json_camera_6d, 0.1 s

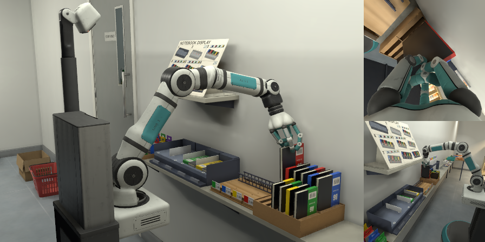R 426 112 1511, 32 94 -9, 48 -24 -85, 20, tips 0 -4 144, -14 4 117, 12 22 146, -13 22 146, 20 7 91. Base. Camera 637, -2 -98 -19
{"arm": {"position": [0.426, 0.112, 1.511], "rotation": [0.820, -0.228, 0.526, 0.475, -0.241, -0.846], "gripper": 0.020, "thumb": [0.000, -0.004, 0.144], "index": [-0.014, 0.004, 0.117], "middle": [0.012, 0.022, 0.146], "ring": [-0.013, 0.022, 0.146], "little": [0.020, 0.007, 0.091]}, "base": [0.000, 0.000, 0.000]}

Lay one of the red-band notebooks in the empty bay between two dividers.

{"arm": {"position": [0.400, 0.095, 1.529], "rotation": [0.755, -0.248, 0.606, 0.523, -0.329, -0.786], "gripper": 0.005, "thumb": [0.000, 0.017, 0.126], "index": [-0.017, 0.006, 0.112], "middle": [0.005, 0.007, 0.138], "ring": [-0.005, 0.007, 0.139], "little": [0.020, 0.007, 0.094]}, "base": [0.000, 0.000, 0.000]}
